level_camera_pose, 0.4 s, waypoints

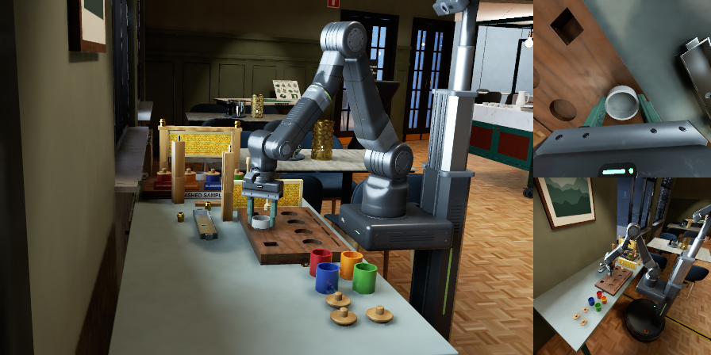R 4 452 1464, 0 100 0, -95 0 32, 55. Base. Camera 503, 1 22 98, 100 -4 0
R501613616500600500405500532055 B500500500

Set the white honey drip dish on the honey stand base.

R501614616500600500405500532069
